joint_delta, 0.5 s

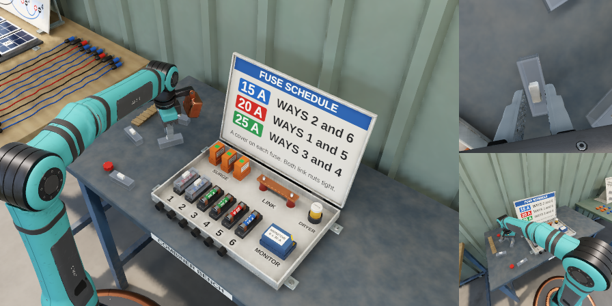R joints 2 -1 107 0 74 47, 636 -15 42, 0 0 -100, 75 66 0, 24. Camera -330 -598 1032, 67 26 -70, 35 -94 -1

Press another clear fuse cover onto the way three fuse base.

R500503509500488500500
